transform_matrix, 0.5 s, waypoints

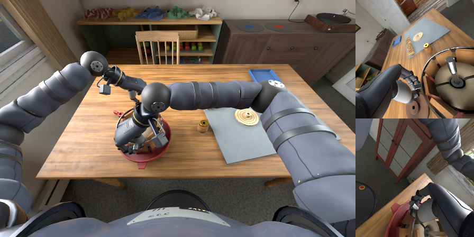R 300 150 156, 0 0 -100, -33 94 0, 6, tips 15 35 124, 23 53 125, 7 58 125, -10 40 63, -21 39 57. L 513 161 155, -1 0 -100, -33 94 0, 4, tips 15 -35 124, 24 -58 126, 6 -51 124, -10 -40 61, -21 -40 55. Base. Camera 124 1 569, 60 1 -80, 2 -100 0
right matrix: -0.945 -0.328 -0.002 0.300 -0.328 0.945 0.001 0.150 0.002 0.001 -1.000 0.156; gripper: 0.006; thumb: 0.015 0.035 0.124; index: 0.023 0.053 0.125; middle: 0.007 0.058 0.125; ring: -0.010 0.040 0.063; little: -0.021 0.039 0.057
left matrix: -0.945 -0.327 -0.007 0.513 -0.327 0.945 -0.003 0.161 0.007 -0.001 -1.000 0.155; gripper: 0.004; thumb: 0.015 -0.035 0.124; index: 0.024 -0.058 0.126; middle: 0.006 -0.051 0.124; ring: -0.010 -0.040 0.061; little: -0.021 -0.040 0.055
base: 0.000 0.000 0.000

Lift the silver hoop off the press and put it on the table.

right matrix: -0.936 -0.353 -0.001 0.315 -0.353 0.936 0.001 0.136 0.000 0.002 -1.000 0.231; gripper: 0.000; thumb: 0.016 0.048 0.120; index: 0.022 0.048 0.123; middle: 0.006 0.049 0.122; ring: -0.010 0.040 0.058; little: -0.020 0.039 0.053
left matrix: -0.939 -0.344 -0.005 0.527 -0.344 0.939 -0.004 0.151 0.006 -0.002 -1.000 0.231; gripper: 0.000; thumb: 0.017 -0.050 0.119; index: 0.022 -0.046 0.122; middle: 0.005 -0.048 0.123; ring: -0.010 -0.041 0.057; little: -0.021 -0.041 0.052
